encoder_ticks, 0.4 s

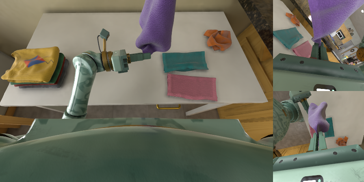R joints 144 21 -98 81 -99 132 -76, 450 -96 1250, 0 -1 -100, 100 0 0, 5. L joints 14 8 -20 124 98 -71 8, 396 -37 996, 18 -98 0, -78 -14 61, 4. Torso joints 283. Base. Head 0 69. Camera 144 0 1292, 36 0 -93, 0 -100 0
3683,2285,932,2964,920,3554,1178,5,2205,2138,1816,3464,3158,1235,2143,4,283,0,0,2048,2049,2830

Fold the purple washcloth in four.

3661,2312,943,3008,918,3527,1212,0,2376,2251,1790,3486,3219,1106,2303,5,284,0,0,2048,2049,2830
